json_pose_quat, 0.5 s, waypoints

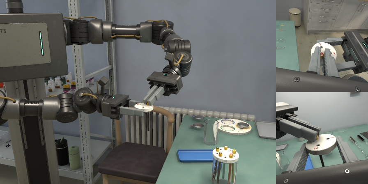R 599 310 1065, 74 67 -3, 68 -74 3, 59. L 600 330 1091, 34 -83 -43, -92 -38 0, 9. Camera 1279 -42 1349, -86 42 -28, 45 89 -2
{"right": {"position": [0.599, 0.310, 1.065], "rotation": [0.242, -0.666, -0.270, -0.652], "gripper": 0.059}, "left": {"position": [0.600, 0.330, 1.091], "rotation": [0.297, 0.705, -0.469, 0.442], "gripper": 0.009}}

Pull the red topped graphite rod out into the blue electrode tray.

{"right": {"position": [0.598, 0.310, 1.066], "rotation": [0.245, -0.668, -0.268, -0.650], "gripper": 0.050}, "left": {"position": [0.600, 0.331, 1.132], "rotation": [0.297, 0.705, -0.469, 0.441], "gripper": 0.000}}
